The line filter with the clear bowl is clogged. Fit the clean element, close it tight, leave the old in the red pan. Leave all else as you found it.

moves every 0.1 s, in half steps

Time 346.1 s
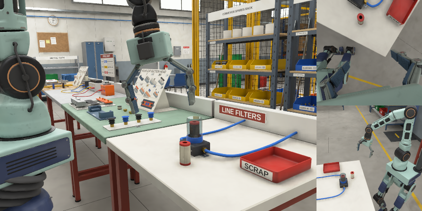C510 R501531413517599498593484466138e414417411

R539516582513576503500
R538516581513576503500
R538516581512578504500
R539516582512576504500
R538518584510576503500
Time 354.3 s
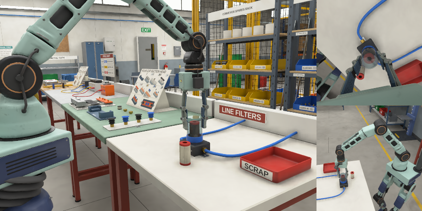C510 R529557475500600500595500532055e460440446

R502502500500392502500
R502500500500394502500
R502500500500408502500
R500500500500428502500
R500500498500460502500
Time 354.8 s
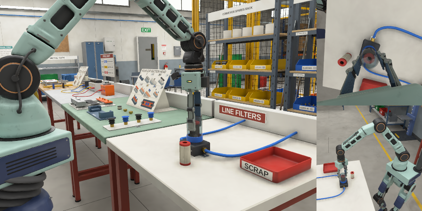C510 R529557475501600500541499591055e463440439

hold
hold
R500498498
hold
R500496498
hold
R500494498
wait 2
R500500500500500500500
hold
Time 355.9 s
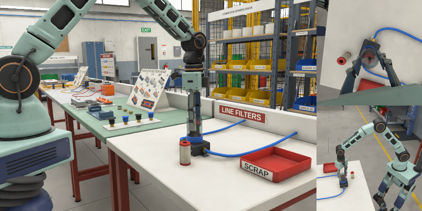C510 R529557475501600501539499592055e464440439

hold
hold
R500496498500504500512
R500496498500508502500
R500496500500522502500
R500500502500542500500
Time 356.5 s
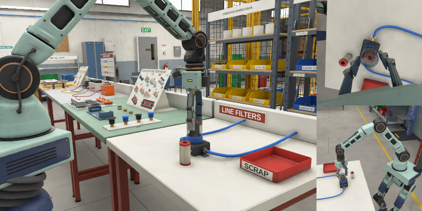C510 R529556475500600500547500588067e464440439

R500500502499570498500
R500500500500592498500
R500500502500604500500
R500500500500604500500
R500502500500604500500
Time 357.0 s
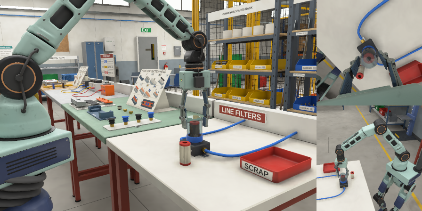C510 R529556475500600500599500514067e461440445

R500502500500606500500
R500500502500606498500
R500500502500606498500
R500500500500604500500e486508534
R500502500500604500500
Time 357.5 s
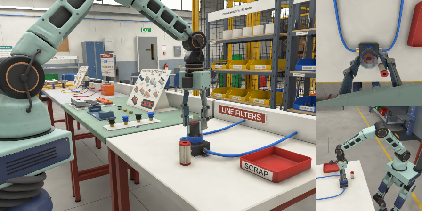C510 R529557475500600500571500430067e457441453

R500502502500604500500
R498500500500606500500
R500500500500604500500
R500502500500604500500
R500502500500604498500
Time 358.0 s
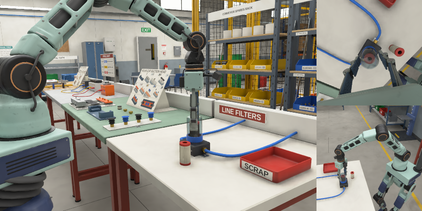C510 R529557475500600500469500405067e454444460

R500500500500606498500
R500500502500606500500
R500502502500604500500e487522536
R500502502500604500500
R500500502500602500500
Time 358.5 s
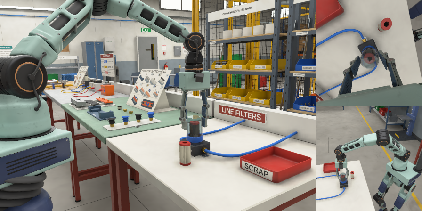C510 R529557475500600500403500475067e450448469

R500500500500586500500
R500502500500562500474
R500500500500530498500
R500500498500502500500
R500500500500474500500
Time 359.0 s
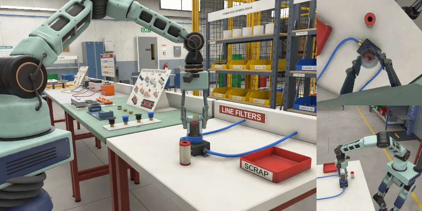C510 R529558475500600500401500512055e449451472

R500500500500452500500
R502500500500428500500
R502500499500410500500
R502500499500400500500
R502500499500400500500
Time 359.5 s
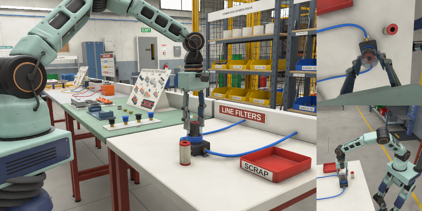C510 R528557475500600500417500444055e451446466

R504502499500400500500e511490478
R504502499498400501500
R504502499498400500500
R504502499500398500500
R506502499500400500500
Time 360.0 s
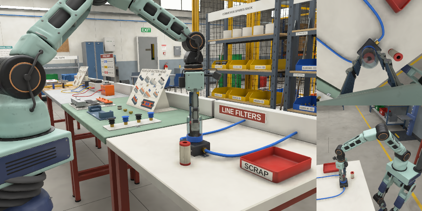C510 R528557475500600500507500400055e454443459

R506502499500402500500
R506502501500400500500
R506502501500398500500
R506502501500400500500
R504502501500400500500
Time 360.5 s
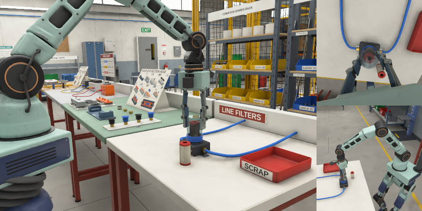C510 R528557475500600500585500448055e458441452

R504502501500398500500
R504502501500400500500
R503502503500400500500
R501502502500400502500
R501502502500400502500e511500480
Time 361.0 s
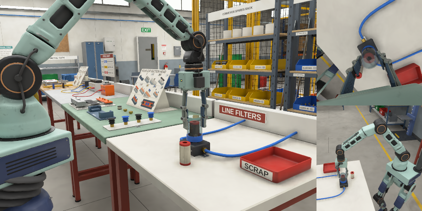C510 R529557475501600500592500540055e461440444

R502500500500400502500
R500500500500402502500
R500500500500404502500
R500498500499412504500
R500498500499430504500
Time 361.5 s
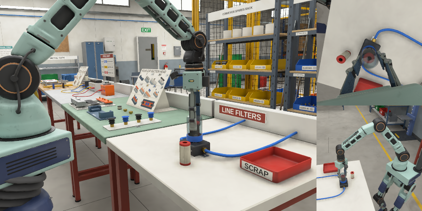C510 R529556475500600501528499596055e464440438

R499498498498460501500
R499498498498488500500
hold
hold
R500500500500500500500
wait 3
R499500498500504500512
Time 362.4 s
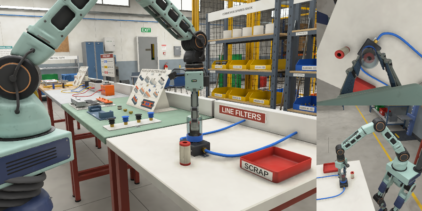C510 R529556476500600501516499599055e465440436

R499498498498510500500
R499498498498524500500
R500500500500542500500
R500502502500568500500
R500500502500590500500
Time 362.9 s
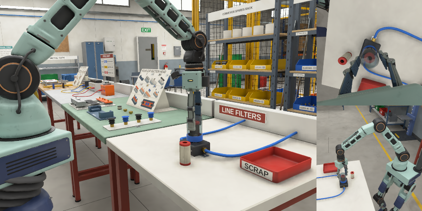C510 R529556475500600500548500588067e464440439

R500500500500598498500
R502500500500600498500
R500500500500600500500
R500500500500600500500
R500500500500602500500
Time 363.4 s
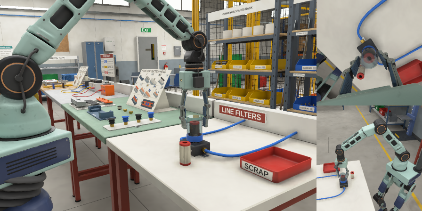C510 R529556475500600500599500511067e460440445

R500500502500600500500
R500500500500600498500
R500500500500600498500
R500500500500600500500e486508534
R500502502500602500500
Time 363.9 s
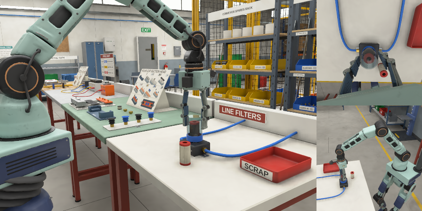C510 R529556475500600500566500425067e457441453

R500502502500600500500
R500500500500598500500
R500500500500600500500
R500500500500600500500
R500500500500600500500
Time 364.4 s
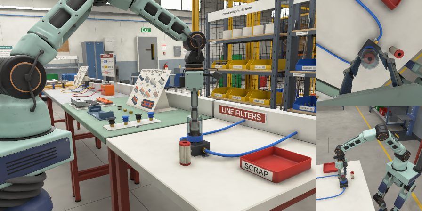C510 R529557475500600500486500401067e454443460

R500500500500602498500
R500500502500602498500
R500500502500598500500
R500502500500600500500e488520534
R500502500500598500500
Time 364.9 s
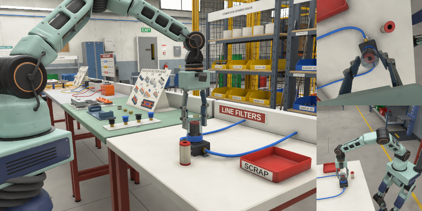C510 R529557475500600500407500464067e450447468

R498500501500584500500
R502500500500560500474
R500500500500530500500
R500500500500500500500
R500500498500474500500
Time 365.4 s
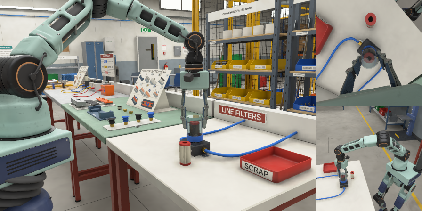C510 R529557475500600500400500508055e449450471

R500500498500452500500
R500500498500430500500
R502500499500410500500
R502500499500402500500
R502500499500400500500
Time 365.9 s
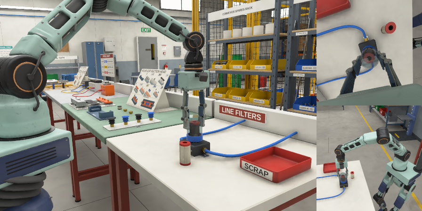C510 R528557475500600500418500442055e451446465

R504500499500398500500
R504500499500400500500e511492478
R504500499500400500500
R506500499498400500500
R506502499498400500500
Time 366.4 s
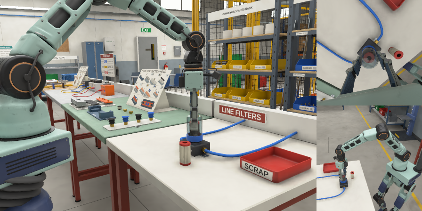C510 R528557475500600500501500400055e454442458

R506502499500402500500
R506502501498400500500
R506502501498400500500
R506502501500398500500
R506502501500400500500
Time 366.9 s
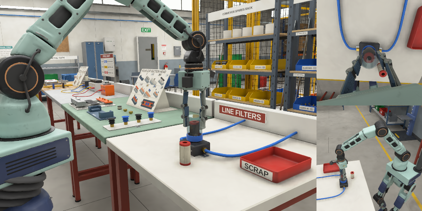C510 R528556475499600500582500442055e458441451

R505502503500400500500
R503502503500400500500
R503502503500398500500
R501502502502398500500
R501500502501402502500
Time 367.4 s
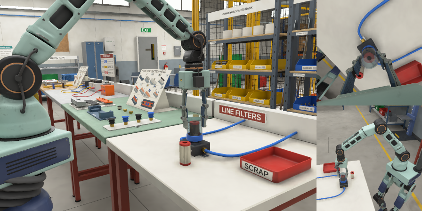C510 R529556475501600500594500534055e461439443

R501500502500400502500
R500500502500400502500e510502482
R500500500500404502500
R498498500500414502500
R498498500498432501500
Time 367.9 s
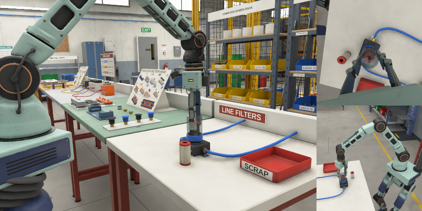C510 R529556475501600501531499595055e464439437

R498498500498460501500
hold
R499498498498498501500
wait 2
R500500500500500500500
hold
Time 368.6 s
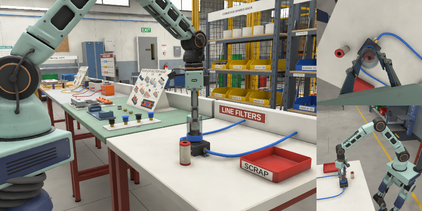C510 R529556476501600501513499599055e465439436

hold
hold
R499498498500504502512
R499498498498510501500
R499498498498524501500
R500498502500542500500
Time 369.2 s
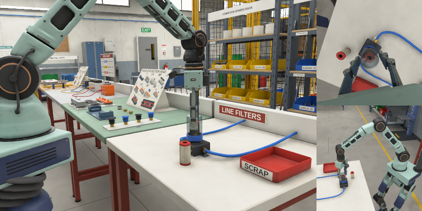C510 R529556475500600500527500596067e464440437

R500500500500568500500
R500500500500588500500
R500500502500600498500
R500500502500600498500
R500500500500602500500
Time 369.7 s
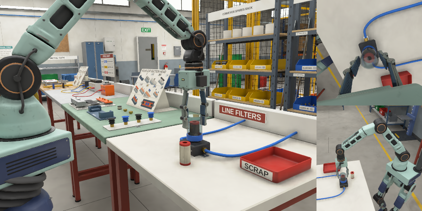C510 R529556475500600500591500542067e462439442

R502500500500602500500
R500502500500602500500
R500500500500600500500
R500500500500600500500
R500500502499600498500
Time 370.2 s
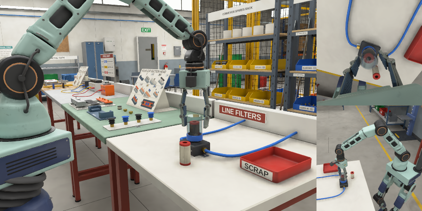C510 R529556475500600500586500449067e459440449

R498502501498600500500e484506533
R500502502500600500500
R502500500500602498500
R500500500500602498500
R498500500500600500500
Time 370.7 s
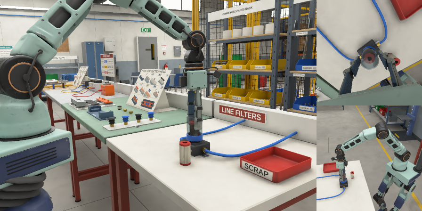C510 R529556475500600500506500400067e455442456

R500500500500602500500
R500500502500602498500
R500500502500598498500e486514532
R500502500500600500500
R502502500500602500500
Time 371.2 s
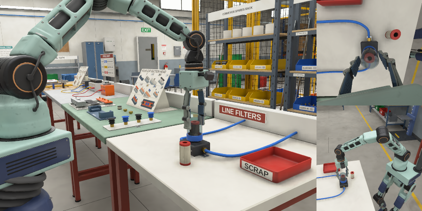C510 R529557475500600500421500438067e452445464

R500500500500602498500
R500500502500598498500
R498500501502582500500
R500500500502562500474
R500500498500530500500
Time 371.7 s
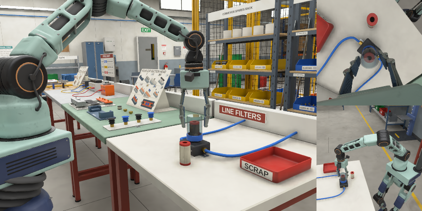C510 R529556475500600501400500506067e449449470

R500500500498500500500
R500500500500474500500
R502500500500452500500
R502500500500428500500
R502500500500408500500e509488480
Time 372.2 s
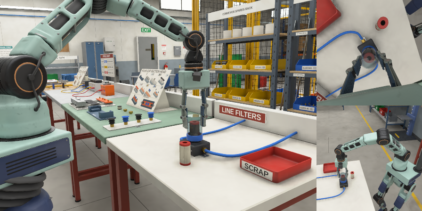C510 R528556475500600500406500466055e450447468

R502502499500402500500
R502502499500400500500
R504502499500400500500
R504502499500398502500
R504502499500400502500
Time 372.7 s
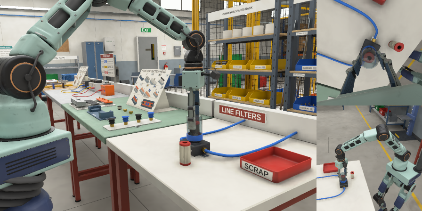C510 R528556475500600500464500407055e453443460

R504502499498402500500
R504502499498400500500
R504502499500400500500
R504502501500400500500
R504502501500400500500
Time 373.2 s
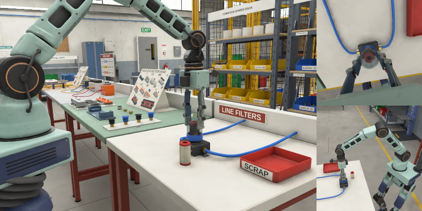C510 R528556475500600500562500422055e456441453

R504502501500398500500
R504504501500398500500
R504504501500398500500e510500482
R504504501500398500500
R502502500500400500500
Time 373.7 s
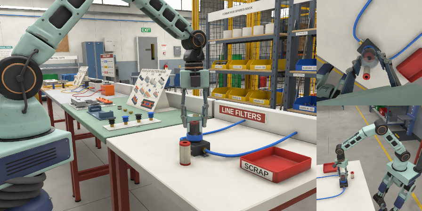C510 R529556475500600500600500506055e459440446

R502502500500400500500
R502500500500400502500
R502500500500400502500
R500498500500400502500
R500498500500402502500
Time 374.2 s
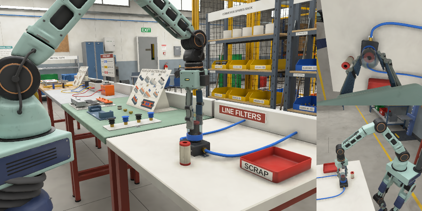C510 R529555475501600500552499586055e463439439

R500496500498414501500
R500496498498432501500
R500498498500460500500
hold
hold
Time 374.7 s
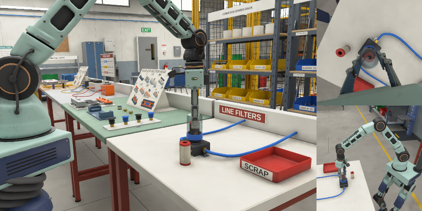C510 R529555475501600500513500599055e465439435

hold
R500496500
R498492500
R500488500
R500480500
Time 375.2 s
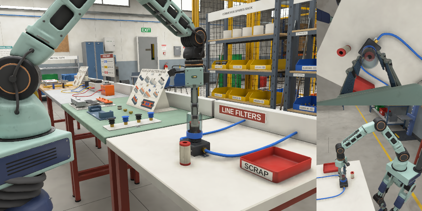C510 R529553475501600500513500599055e464439435

R500460500
R500440500
R498426501500510502500
R493424502500520502500
R476440513500524500500
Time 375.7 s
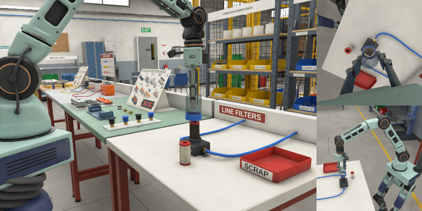C510 R528535476500600500523500597055e458434433

R456462522500528500500
R430482537500532500500
R411494545500534500500
R404502549500536500500
R404510547500538502500
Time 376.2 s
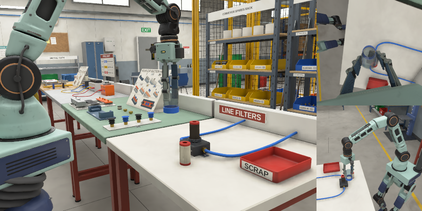C510 R506532487501600500552499585055e445427435

R414532543500540502500
R427554538500544502500
R453578526502544500500
R472594514502540500500
R488590505500532500500
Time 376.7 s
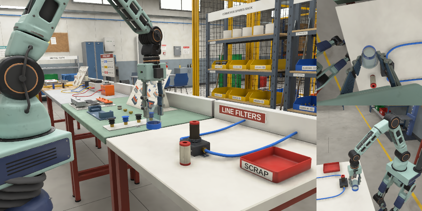C510 R491549494500600500579500561055e442428442

R498576501500526500500
R500554498500518500500
R500534498500512500500
R500514500
hold
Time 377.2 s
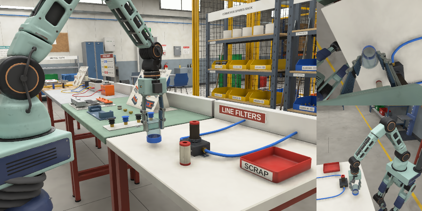C510 R491562494500600499588501548055e447433447

hold
R500510500
R500522500
R502524500
R500520500
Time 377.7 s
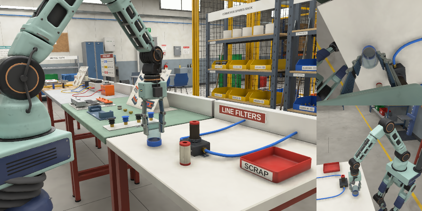C510 R491567494499600499588501548055e449434449

R500514500502500499500
R500508500
R500508500
hold
hold
R500500500500500500500
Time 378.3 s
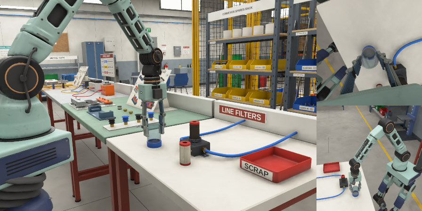C510 R491567494500600500588500548055e449435449

hold
hold
hold
R500500500500500500518
hold
hold
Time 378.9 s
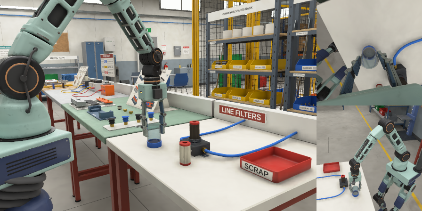C510 R491568494500600500588500548060e449435449

hold
hold
hold
R500496500500506500500
R500482500500520500500
R500464500500534500500
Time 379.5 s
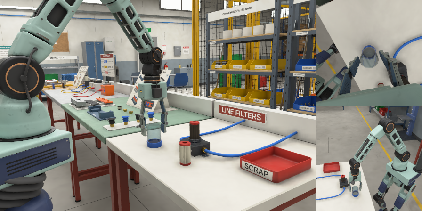C510 R491566494500600500591500542073e448434449

R500442500500548498500
R502430500503556497497
R504428499506552493500
R516442492506544491497
R538460480509548490500
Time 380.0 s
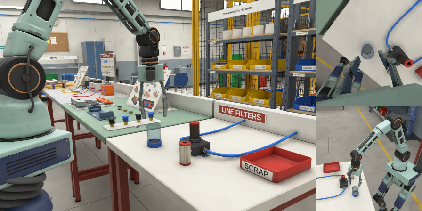C510 R492550494504600503600496501069e437427443

R561478469511554490497
R582492460513558491500
R596498453515560489497
R598500452517560488500
R591502454519558490500
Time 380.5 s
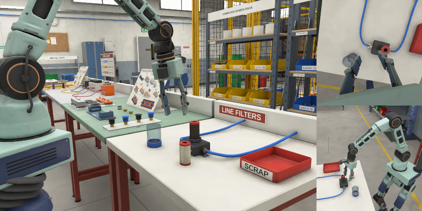C510 R515546482518598510582490444062e440427440

R575508462518554492500
R556518472518548492496
R533536483516540494500
R514550493514530495500
R505554497509522496500
